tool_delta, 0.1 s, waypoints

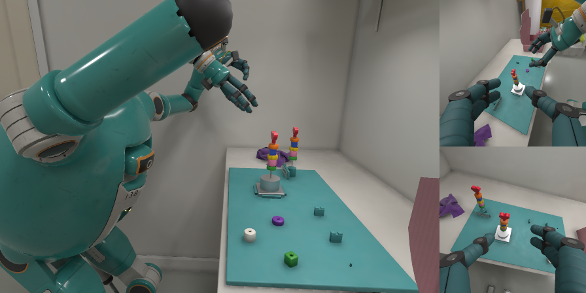R 74 78 704, 71 71 0, 18 -18 -97, 59, tips 0 -39 145, 12 37 146, -12 37 147. L 60 -1 904, 43 52 -74, -90 23 -36, 40, tips 0 29 146, 12 -28 147, -12 -28 147. Base. Camera 362, 0 27 96, 100 -2 0

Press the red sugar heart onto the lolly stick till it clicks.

done
